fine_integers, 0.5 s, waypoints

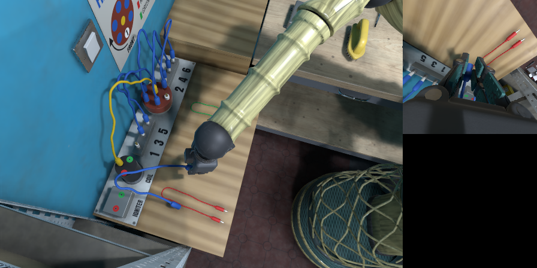R 857 16 146, 16 4 -99, -23 97 0, 16. Camera 827 219 953, 4 -36 -93, -99 -15 2
85691,1590,14610,-3423,29613,328,1636

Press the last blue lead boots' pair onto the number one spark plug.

91861,-2717,13254,-4083,23691,1730,0
